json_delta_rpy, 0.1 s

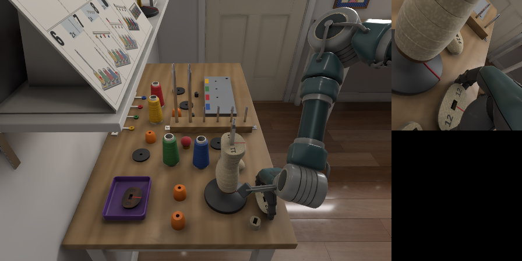R 357 -291 15, -5 -2 -100, 22 -98 1, 83, tips 15 -1 125, 24 98 126, 6 96 125, -10 40 61, -21 40 55. Base. Camera 475 139 591, 13 -76 -63, -99 -16 -1

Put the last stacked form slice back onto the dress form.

{"arm": {"position": {"x": 0.0, "y": -0.3, "z": 1.7}, "grip": 0.71, "little": {"little_x": -0.8, "little_y": 0.9, "little_z": -1.6}}}
